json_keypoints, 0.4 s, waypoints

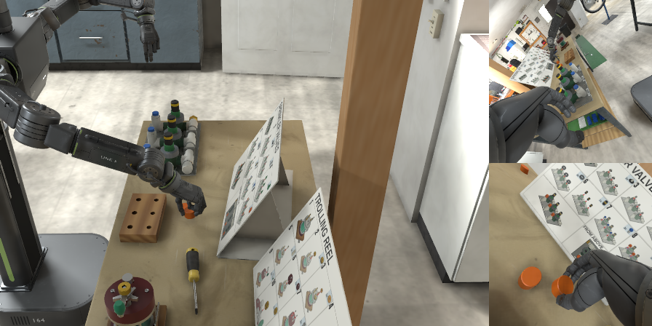R 636 -434 44, 0 0 -100, 99 13 0, 24, tips 13 16 105, 21 54 105, 5 51 105, -8 33 51, -18 33 46. L 443 280 203, 1 0 -100, -26 97 0, 31, tips 13 -17 105, 20 -61 105, 6 -61 105, -9 -34 55, -18 -32 50. Base. Camera 745 -1588 995, 3 82 -56, 100 -3 1
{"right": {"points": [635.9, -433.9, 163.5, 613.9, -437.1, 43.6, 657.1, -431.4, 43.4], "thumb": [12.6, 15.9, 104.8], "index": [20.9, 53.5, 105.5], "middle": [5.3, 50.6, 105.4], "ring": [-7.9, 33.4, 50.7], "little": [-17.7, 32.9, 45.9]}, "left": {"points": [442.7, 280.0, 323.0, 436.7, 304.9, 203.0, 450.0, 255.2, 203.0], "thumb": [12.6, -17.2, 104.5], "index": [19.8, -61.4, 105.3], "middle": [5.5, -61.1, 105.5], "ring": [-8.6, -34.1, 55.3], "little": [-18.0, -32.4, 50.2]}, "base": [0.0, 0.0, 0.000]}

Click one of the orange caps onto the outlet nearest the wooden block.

{"right": {"points": [594.4, -356.8, 221.2, 579.8, -360.4, 101.2, 607.6, -352.7, 101.1], "thumb": [14.5, 36.8, 99.7], "index": [18.8, 42.5, 101.6], "middle": [4.8, 41.1, 100.7], "ring": [-7.9, 33.4, 48.7], "little": [-17.7, 33.9, 43.9]}, "left": {"points": [442.1, 280.4, 323.1, 436.2, 305.3, 203.1, 449.4, 255.6, 203.1], "thumb": [12.6, -17.0, 104.9], "index": [19.8, -60.8, 105.2], "middle": [5.5, -61.2, 105.2], "ring": [-8.6, -34.2, 54.6], "little": [-17.8, -32.4, 50.3]}, "base": [0.1, 0.1, 0.000]}
